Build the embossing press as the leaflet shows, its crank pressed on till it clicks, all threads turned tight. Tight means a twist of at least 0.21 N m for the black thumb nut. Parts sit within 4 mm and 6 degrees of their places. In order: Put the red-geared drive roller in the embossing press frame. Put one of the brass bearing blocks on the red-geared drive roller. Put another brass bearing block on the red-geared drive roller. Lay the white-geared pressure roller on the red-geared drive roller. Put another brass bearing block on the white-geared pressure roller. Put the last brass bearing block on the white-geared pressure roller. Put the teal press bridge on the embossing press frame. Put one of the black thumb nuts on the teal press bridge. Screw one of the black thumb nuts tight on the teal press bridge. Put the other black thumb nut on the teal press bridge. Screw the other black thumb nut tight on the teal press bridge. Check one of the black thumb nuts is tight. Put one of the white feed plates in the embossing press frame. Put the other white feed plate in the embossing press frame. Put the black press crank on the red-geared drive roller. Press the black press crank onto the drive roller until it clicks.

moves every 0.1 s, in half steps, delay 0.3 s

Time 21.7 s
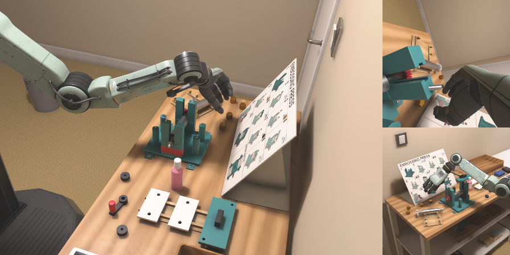C538 R534669500555584501503497600040t527527649i528585650m506588650r484582640e423645471

R504516502r500504502
R502508501
hold
hold
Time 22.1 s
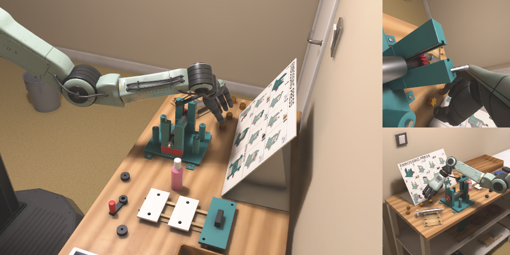C538 R536679500550587502495500600040t527527649i528585650m506588650r484587644e428639471

R500504500
R503510499
R504522500
R506528501500498500500
R506530501
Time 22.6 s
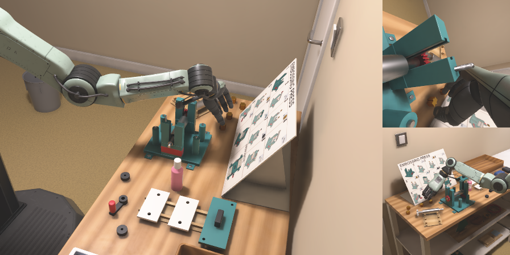C538 R536680500550587502495500600040t527527649i528585650m506588650r484589645e428638471

R507524499
R504516500
R504506500
R500502500
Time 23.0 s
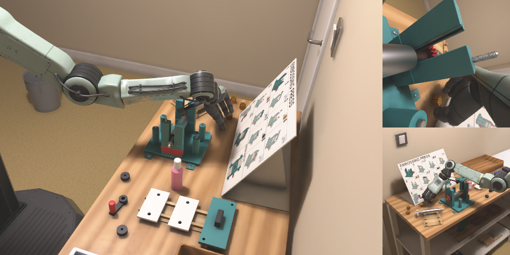C538 R537685500550587502495500600040t527527649i528585650m506588650r484589645e429637471

R500500500
hold
hold
Rt500508500i500492500
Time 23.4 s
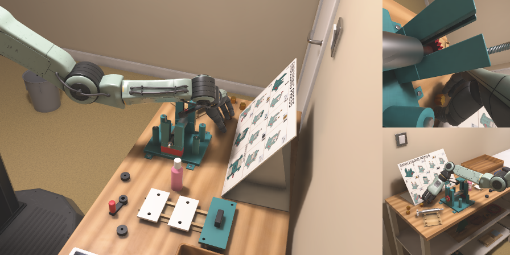C538 R538688500550587502495500600040t527527649i528585650m506588650r484589645e430636471

Rt500511501i500493501
Ri500493501
Rt500505500i500494500
hold
Ri499495499
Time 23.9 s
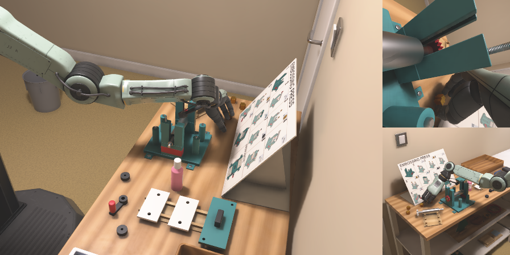C538 R538688500550587502495500600032t528533649i528580650m506588650r484589645e430636471

Rt499502499i499494498
Rt499503499i499492498
Rt499506498i500492497
Rt499509497i500492497
